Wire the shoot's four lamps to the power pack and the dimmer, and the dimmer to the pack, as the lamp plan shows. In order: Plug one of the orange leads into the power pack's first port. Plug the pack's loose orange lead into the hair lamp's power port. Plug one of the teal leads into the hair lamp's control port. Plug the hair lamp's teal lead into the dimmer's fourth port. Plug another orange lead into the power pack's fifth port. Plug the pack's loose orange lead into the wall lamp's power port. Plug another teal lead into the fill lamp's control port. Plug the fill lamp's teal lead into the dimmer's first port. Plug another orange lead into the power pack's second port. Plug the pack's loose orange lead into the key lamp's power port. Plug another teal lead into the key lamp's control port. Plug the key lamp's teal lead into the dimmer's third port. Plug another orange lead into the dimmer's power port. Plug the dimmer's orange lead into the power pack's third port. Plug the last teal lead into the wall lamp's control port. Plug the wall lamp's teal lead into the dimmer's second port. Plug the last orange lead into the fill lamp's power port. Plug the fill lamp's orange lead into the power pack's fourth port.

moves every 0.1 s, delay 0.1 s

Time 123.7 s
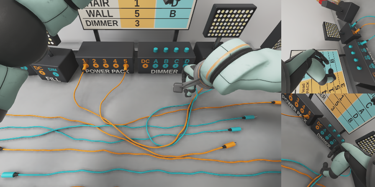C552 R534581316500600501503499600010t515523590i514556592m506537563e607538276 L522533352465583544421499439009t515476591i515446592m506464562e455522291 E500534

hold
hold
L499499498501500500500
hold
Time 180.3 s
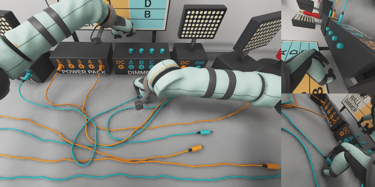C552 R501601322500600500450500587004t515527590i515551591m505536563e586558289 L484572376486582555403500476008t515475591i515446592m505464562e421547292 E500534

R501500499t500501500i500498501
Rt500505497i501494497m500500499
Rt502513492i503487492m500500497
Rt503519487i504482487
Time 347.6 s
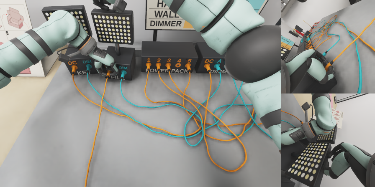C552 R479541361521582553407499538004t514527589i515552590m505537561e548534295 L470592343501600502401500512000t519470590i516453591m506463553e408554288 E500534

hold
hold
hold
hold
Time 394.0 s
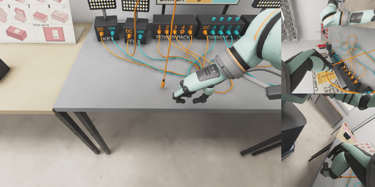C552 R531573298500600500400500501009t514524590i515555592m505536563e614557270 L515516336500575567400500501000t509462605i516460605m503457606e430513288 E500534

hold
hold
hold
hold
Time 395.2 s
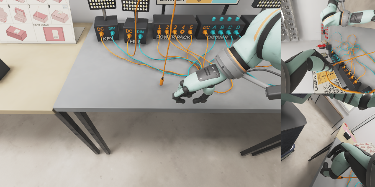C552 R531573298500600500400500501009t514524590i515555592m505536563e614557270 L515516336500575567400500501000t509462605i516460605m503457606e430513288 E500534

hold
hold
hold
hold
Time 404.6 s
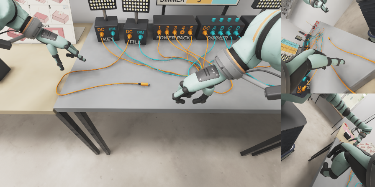C552 R531573298500600500400500501009t514524590i515555592m505536563e614557270 L435578348499599511400500493038t542484604i514407602m505461575e391544276 E500534

Lm500501494
R500499500500501500500 L502498499t494506498e503497503
R498500504500505500500 L508496501501499500500t495502499
R495501509500511500500 L517492503503499501500
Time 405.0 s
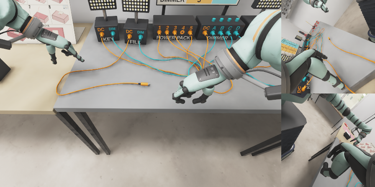C552 R531573298500600500400500502009t514524590i515555592m505536563e614557270 L435578348499599511400500493060t517510604i513412604m505463564e391544276 E500534

R491502514500518500500 L527489506506499501500
R488503519501525500500 L536487508507497501500
R485503524501530500500 L543484510509497501500
R483504527501533500500t500499500i500501499 L548483511510497501500t500492501i500503501
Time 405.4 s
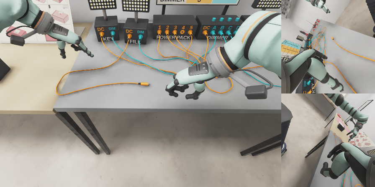C552 R527575305500600499404501528009t514524590i515555592m505536563e612556272 L446574351497598518400499490060t513510603i513412604m505463563e394542279 E500534

R483504528501535501500e480499518 L550482512510496501500t500489498i500508499
R483504529501535501500i500501500e476499519 L551482512511496501500t500486493i500512493
R482505529501535500500e472496521 L551482512511497502500t500487487i500512488
R482504528502535500500 L550481512511497501500t500490489i500510488
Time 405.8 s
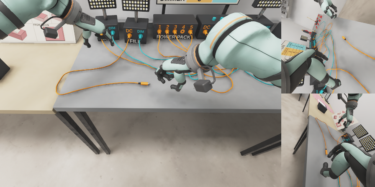C552 R520577317500600498430501572010t514523590i515555591m505536563e604554280 L467567357494595532401498485043t513499602i513422604m505463563e404539285 E500534

R482504527502535500500 L550483512511496501500t500490493i501510493
R482505528502535500500 L550482512511496501500t500490497i501510497e540488513
R483509526501534500500 L548483511510497501500t501488499i501510499
R485514523501530500500 L544484510510497501500i500505500
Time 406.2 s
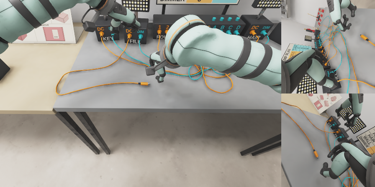C552 R512580330500600499477501597010t514523590i515556592m505536563e589550289 L490560364489588545402499480023t513485591i514436592m505463563e420534291 E500534

R490518515502519500500 L535487508508497501500t500498499i501504498m500500499
R496518505502508500500 L524491505506498501500t499506500i500502500m501500500
R499511500 L513495501t500502500i500504500
L504497499t500498500i500503501
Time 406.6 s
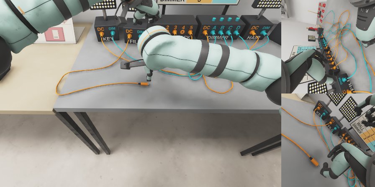C552 R507588338499600500507500600010t514523590i515556592m505536563e578551292 L505555368486583554403499476014t514480590i514443591m505463562e434531294 E500534

Lt501496500
Lt501496500m499500500
Lt501495499i501506498m499500499
Lt501488495i502513494m500500497
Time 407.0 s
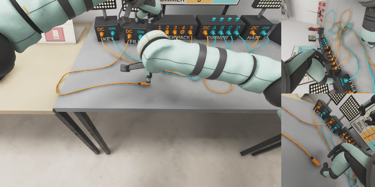C552 R507589338499600500507500600010t514523590i515556592m505536563e578552292 L506554369486582555403500476011t514478590i515445592m506464562e435531294 E500534

Lt500499500i500500501m500500501
Li499495502m500500501
hold
hold
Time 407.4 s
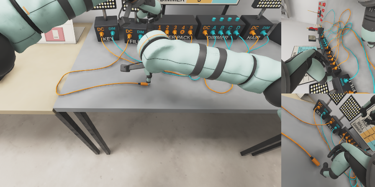C552 R507589338499600500507500600010t514523590i515556592m505536563e578552292 L506554369486582555403500476004t515473589i515449591m505464562e435531294 E500534

hold
L499498498
hold
hold
hold
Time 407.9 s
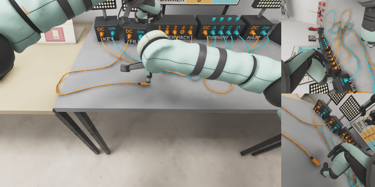C552 R507589338499600500507500600010t514523590i515556592m505536563e578552292 L506554369486582555403500476008t514475590i515446591m505464562e435531294 E500534

R494504499499501500500
R489509499499502499500
R488514499
R490517499
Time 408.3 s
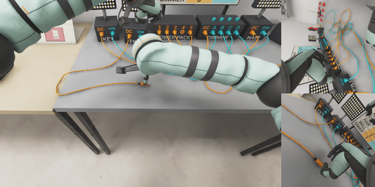C552 R504593338500600499508501600010t514523590i515556592m505536563e575553293 L506554369486582555403500476008t514475590i515446591m505464562e435531294 E500534

R494516499
R498513498
R500511498
R500508499500501500500
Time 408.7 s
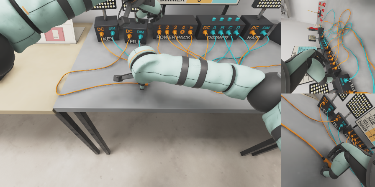C552 R502600338500600499508501600010t514523590i515556592m505536563e572557293 L506554369486582555403500476008t514475590i515446591m505464562e435531294 E500534

hold
hold
Rt500502500i500498500
Rt500505500i500496500
Ri500496501
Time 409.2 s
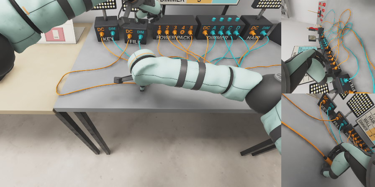C552 R502601338500600499509501600010t514523590i515555591m505536563e572558293 L506554369486582555403500476008t514475590i515446591m505464562e435531294 E500534

Ri500496501
Ri500496501
Rt500501500i500496501
R500500498t501501499i501497499
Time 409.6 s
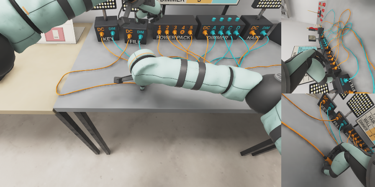C552 R502601338500600499509501600003t514527590i515550591m505536563e572558293 L506554369486582555403500476008t514475590i515446591m505464562e435531294 E500534

Rt502510494i502490494m500500498
Rt503518489i504484489m500500497
Rt503519488i504484488
Rt503520489i504482489m500500497
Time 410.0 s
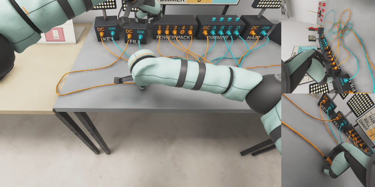C552 R502602338500600499509501600000t515529589i516548590m505536561e572558293 L506554369486582555403500476008t514475590i515446591m505464562e435531294 E500534

hold
Rm500500497
Ri504482488
hold
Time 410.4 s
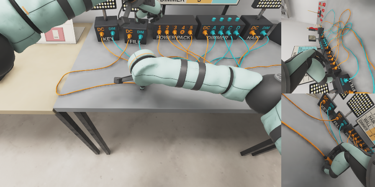C552 R502602338500600499509501600000t515530589i516548590m505536557e572558293 L506554369486582555403500476008t514475590i515446591m505464562e435531294 E500534

R500498499m500500497
R500492499
R500483499500499500500
R500469499501497500500
R502460499501493500500i504482487m500501499
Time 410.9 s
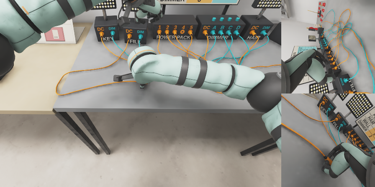C552 R502598338500600499509501600000t515530589i516548591m505536554e572557293 L506554369486582555403500476008t514475590i515446591m505464562e435531294 E500534

R504464498500480500500
R507474499500468500500
R508485500500463500500
R508493500500462500500
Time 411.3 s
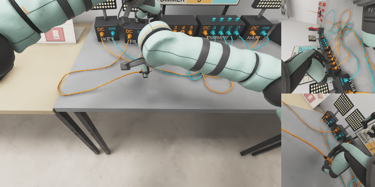C552 R504584338500600500480500598000t515530589i516548591m505537553e579552292 L506554369486582555403500476008t514475590i515446591m505464562e435531294 E500534

R508496500500461501500
R508496500499461501500
R508496499499461500500e503514497
R507497499500462500500
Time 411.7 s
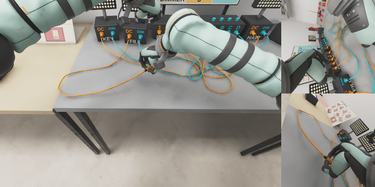C552 R507582338500600500428500570000t515530589i516548591m505537553e587556289 L506554369486582555403500476008t514475590i515446591m505464562e434531294 E500534

R507497500500463500500
R507496499500465500500
R505496499500471500500
R503497499500480500500
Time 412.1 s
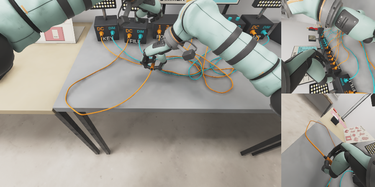C552 R510581338500600500402500521000t515530589i516548591m505537553e585559289 L506554368486582555403500476008t514475590i515446591m505464562e434531294 E500534

R501498499500490500500
hold
hold
R500498498
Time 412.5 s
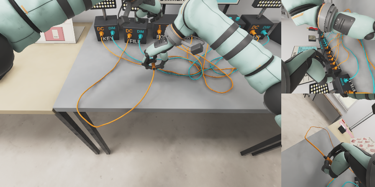C552 R511580338500600500400500502000t515530589i516548591m505537553e582559290 L506554368486582555403500476008t514475590i515446591m505464562e435531294 E500534

hold
hold
B505497500
B514492500
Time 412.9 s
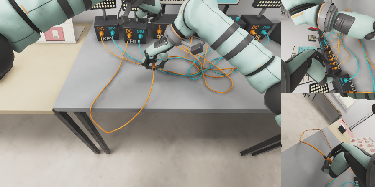C552 R511580338500600500400500502000t515530589i516548591m505537553e582558290 L506554368486582555403500476008t514475590i515446591m505464562e435531294 E500534

B523487500
B532481499
B540477499
B546473500
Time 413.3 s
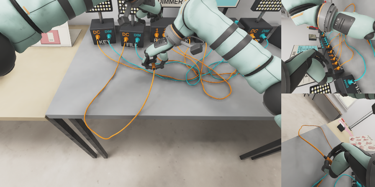C552 R512580339500600500400500502000t515530589i516548591m505537553e583559291 L506554369486582555403500476008t514475590i515446591m505464562e436531295 E500534

B550470500
B554469499
B555469499
B554469499
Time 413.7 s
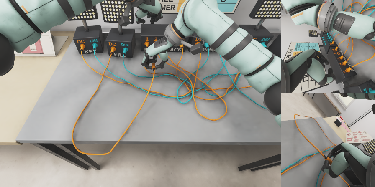C552 R511580338500600500400500502000t515530589i516548591m505537553e582559290 L506554369486582555403500476008t514475590i515446591m505464562e435531294 E500534

Rt502518489i504481486 B552470499
B548472499
B542475500
B534480500
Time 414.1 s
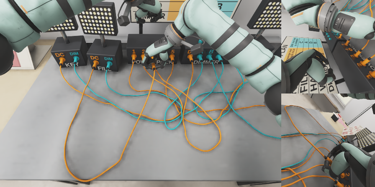C552 R511580338500600500400500502000t515530589i516548591m505537553e582558289 L506554368486582555403499476008t514475590i515446591m505464562e434530293 E500534

B526485499
B517490499
B507496500
hold
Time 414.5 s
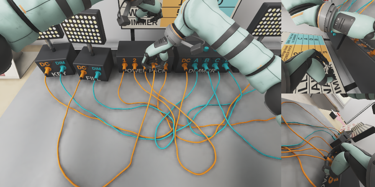C552 R511580337500600500400500502000t514530589i516548591m505537553e582558289 L506554368486582555403499476008t514475590i515446591m505464562e433530292 E500534

hold
hold
hold
hold
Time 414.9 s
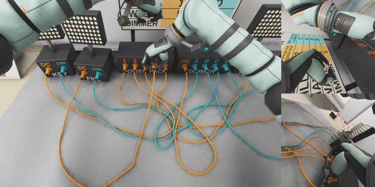C552 R511580338500600500400500502000t514530589i516548591m505537553e583559290 L506554368486582555403500476008t514475590i515446591m505464562e435531294 E500534

hold
hold
hold
hold
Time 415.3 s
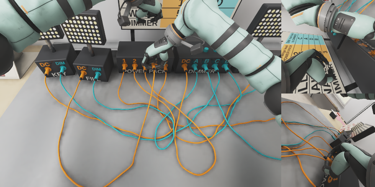C552 R511580338500600500400500502000t514530589i516548591m505537553e582558290 L506554368486582555403500476008t514475590i515446591m505464562e434531294 E500534

hold
R501504501 L499510499
R503510502500501500500 L498521499
R504514504501502500500 L497529499
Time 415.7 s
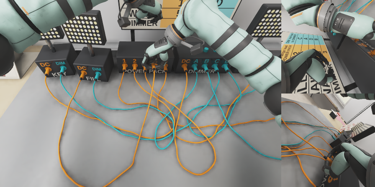C552 R512581338500600500400500502000t514530589i516548591m505537553e582559290 L506556368486582555403500476008t514475590i515446591m505464562e434532294 E500534

R504515505 L497532499
R504514504501501500500 L498531499
R503512504 L498528499
R502509504500501500500 L499523498
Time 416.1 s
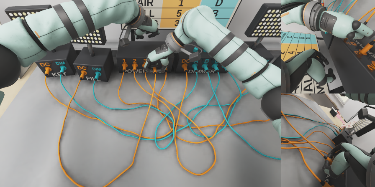C552 R513588341500600501400500504000t514530589i516548591m505537553e583563289 L505570369486582555403500476008t514475590i515446591m505464562e432539294 E500534

R501505504 L499519498
R501501504 L499514499500499500500
R500499504 L499509499
R500499502 L499506498
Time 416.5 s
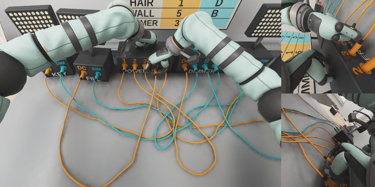C552 R514592343500600500400500505000t514530589i516548591m505537553e582564289 L505579369486582555403500475008t514475590i515446591m505464562e431544294 E500534

hold
Lt501501501i500500501
R500498500
Lt501501502
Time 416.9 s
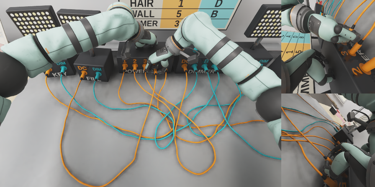C552 R514592344500600501400500505000t514530589i516548591m505537553e581565289 L505579369486582555403501475008t514475590i515446591m505464562e431545295 E500534

R500498502t503518490i504481485 Li500500502
R501498504500501499500
R501498504501502499500
R500498504501503500500 Lt502502502
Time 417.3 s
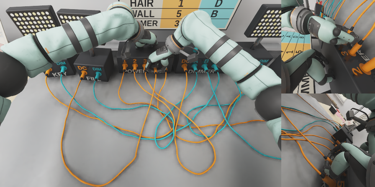C552 R515592346500600501400500506000t514530589i516548591m505537553e580564290 L505579369486582555403501475007t514475590i515446591m505464562e431545295 E500534

R500498505
R500498505500501500500
R501499505
R502499506
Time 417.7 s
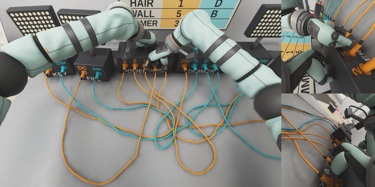C552 R514592348500600501400500508000t515530589i516548591m505537553e579564291 L505579370486582555403501475007t514475590i515446591m505464562e431545295 E500534

R502499507
R502499508 Lt503503502
R502499509
R502499507
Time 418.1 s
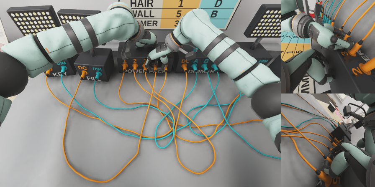C552 R515592350500600501400500508000t516530589i516547590m505537553e578563291 L505579370486582555403501475007t514474591i515446592m505464562e431545296 E500534

Rt501519488i504482487 Lt503504501
R502499506 Li500500501
R501499501 L500500501500500500500
hold
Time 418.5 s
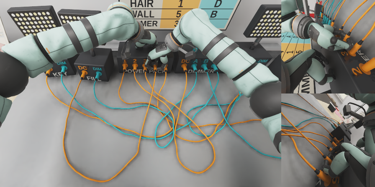C552 R515592350501600502400500508000t517530589i516548591m505537553e577563292 L505579370486582555403501475009t515476590i514445592m505464562e432545296 E500534

hold
hold
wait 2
R502498500t500510495i502490495 L499499500t500503501i499497499
R502499498t500501500i500499500 L499497500
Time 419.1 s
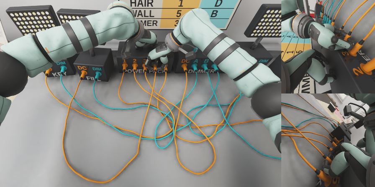C552 R514592349500600502400500508000t517530589i516548591m505537553e578563291 L505579370486582556403501475010t516477590i515446593m505464562e431545295 E500534

R501499498t500499500i500500499 Li500498499
Rt500498500i500501500 Lt499501501
Rt500498499i500501499 Lt499499499
Rt500497500i500502499 L500498498
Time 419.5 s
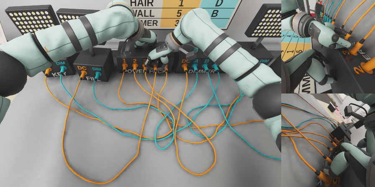C552 R515591348501600501400500509002t516528590i515550591m505537553e579563290 L504578369486582555403501475014t516479591i514443592m505464562e431544294 E500534

Rt500496500
Rt500495501i499502500 Lt499499500
hold
R502498498t500495501 L500497498
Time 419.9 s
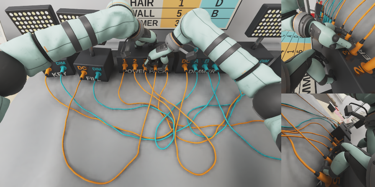C552 R515591348501600501400501509005t517527589i515552590m505537553e579563290 L505578369486582555403501475012t515478591i514443591m505464562e431544294 E500534

R502491496 L499490495
R501484493t500495501 L496482490499500500500
R500478484i500499500 L485477482498500499500
R501476476t499501500i500501500m500499504 L472476474496499499500
